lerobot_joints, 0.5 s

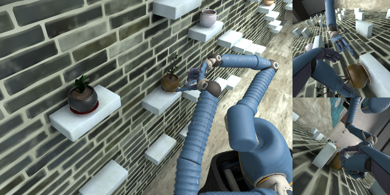R joints 99 140 -34 140 3 26 48, 428 -437 1066, 99 -7 -12, 7 100 3, 0, tips 35 90 107, 30 119 142, 6 30 68, -9 28 62. L joints 137 9 -53 114 86 -56 -31, 467 -282 1119, 62 -63 -47, 68 73 -7, 116, tips 15 27 139, 23 -111 142, 6 -111 142, -11 -112 137. Torso joints 22. Camera 782 659 1836, -9 -76 -64, -99 11 1
{"right_j1.pos": 99.3, "right_j2.pos": 139.9, "right_j3.pos": -33.6, "right_j4.pos": 140.3, "right_j5.pos": 3.2, "right_j6.pos": 26.3, "right_j7.pos": 47.7, "right_grip.pos": 0, "right_thumb_x.pos": 34.7, "right_thumb_y.pos": 89.6, "right_thumb_z.pos": 106.8, "right_index_x.pos": 29.6, "right_index_y.pos": 118.6, "right_index_z.pos": 141.8, "right_middle_x.pos": 5.5, "right_middle_y.pos": 30.5, "right_middle_z.pos": 67.8, "right_ring_x.pos": -8.7, "right_ring_y.pos": 28.5, "right_ring_z.pos": 61.6, "left_j1.pos": 137.4, "left_j2.pos": 9.5, "left_j3.pos": -52.8, "left_j4.pos": 114.3, "left_j5.pos": 86.1, "left_j6.pos": -56.3, "left_j7.pos": -30.6, "left_grip.pos": 100, "left_thumb_x.pos": 15.1, "left_thumb_y.pos": 26.8, "left_thumb_z.pos": 138.8, "left_index_x.pos": 23.0, "left_index_y.pos": -110.9, "left_index_z.pos": 142.2, "left_middle_x.pos": 6.0, "left_middle_y.pos": -110.8, "left_middle_z.pos": 142.1, "left_ring_x.pos": -10.5, "left_ring_y.pos": -111.5, "left_ring_z.pos": 137.5, "t1.pos": 21.5}

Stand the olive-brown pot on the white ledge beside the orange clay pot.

{"right_j1.pos": 97.2, "right_j2.pos": 138.5, "right_j3.pos": -32.5, "right_j4.pos": 139.4, "right_j5.pos": 3.1, "right_j6.pos": 25.0, "right_j7.pos": 47.5, "right_grip.pos": 0, "right_thumb_x.pos": 35.3, "right_thumb_y.pos": 89.5, "right_thumb_z.pos": 106.9, "right_index_x.pos": 29.7, "right_index_y.pos": 118.6, "right_index_z.pos": 141.8, "right_middle_x.pos": 5.5, "right_middle_y.pos": 30.1, "right_middle_z.pos": 67.9, "right_ring_x.pos": -9.0, "right_ring_y.pos": 28.5, "right_ring_z.pos": 61.3, "left_j1.pos": 136.4, "left_j2.pos": 7.9, "left_j3.pos": -54.7, "left_j4.pos": 112.3, "left_j5.pos": 84.6, "left_j6.pos": -54.9, "left_j7.pos": -32.4, "left_grip.pos": 100, "left_thumb_x.pos": 15.1, "left_thumb_y.pos": 26.8, "left_thumb_z.pos": 138.8, "left_index_x.pos": 23.1, "left_index_y.pos": -110.9, "left_index_z.pos": 142.1, "left_middle_x.pos": 6.0, "left_middle_y.pos": -110.8, "left_middle_z.pos": 142.1, "left_ring_x.pos": -10.6, "left_ring_y.pos": -111.5, "left_ring_z.pos": 137.5, "t1.pos": 20.2}
